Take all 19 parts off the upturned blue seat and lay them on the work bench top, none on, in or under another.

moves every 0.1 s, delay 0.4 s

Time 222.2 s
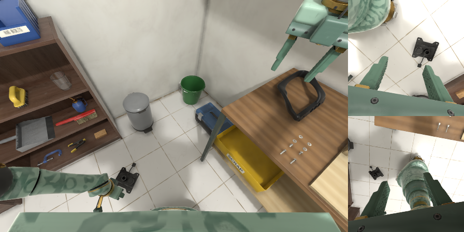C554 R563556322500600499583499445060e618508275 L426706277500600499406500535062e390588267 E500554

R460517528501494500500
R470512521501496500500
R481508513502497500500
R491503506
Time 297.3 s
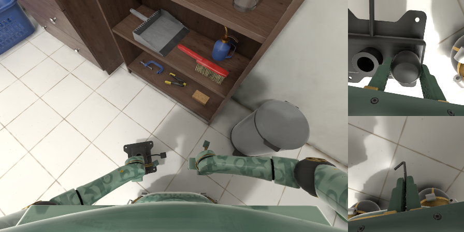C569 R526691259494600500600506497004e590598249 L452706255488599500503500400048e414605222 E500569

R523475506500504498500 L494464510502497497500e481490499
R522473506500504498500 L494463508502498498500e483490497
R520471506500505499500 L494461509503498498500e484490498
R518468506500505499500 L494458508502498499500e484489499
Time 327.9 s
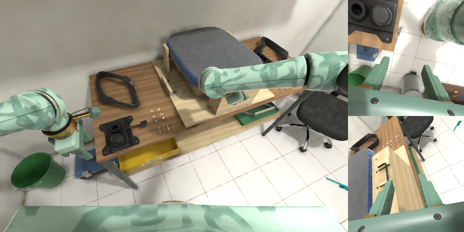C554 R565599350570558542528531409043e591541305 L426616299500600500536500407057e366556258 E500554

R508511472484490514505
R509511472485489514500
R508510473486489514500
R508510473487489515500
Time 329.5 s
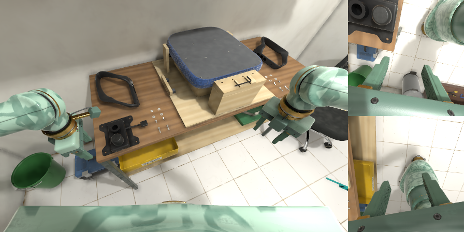C554 R573608308500600500567500426056e630546264 L426616299500600500536500407057e366556258 E500554

hold
hold
hold
hold
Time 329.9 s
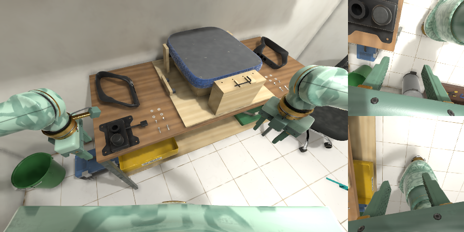C554 R573608309500600500567500426056e630546264 L426616299500600500536500407057e366556258 E500554

hold
hold
hold
hold
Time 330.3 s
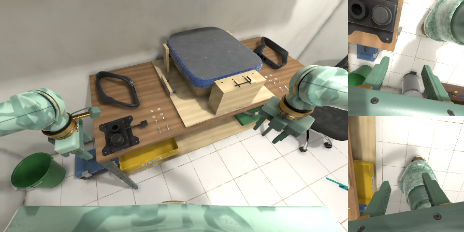C554 R573608309500600500567499426056e630546264 L426616299500600500536500407057e366556258 E500554

done
